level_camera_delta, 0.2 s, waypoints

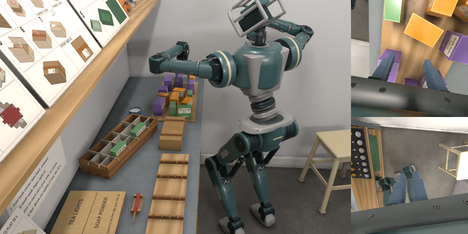R 485 693 2050, 1 100 1, 98 -1 20, 15. L 22 820 1902, 1 100 -1, -99 1 10, 57. Base. Camera 943, -1 49 87, 100 3 0

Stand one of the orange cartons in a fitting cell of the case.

R500500500500500500500 L522500561501500500500 B500500500
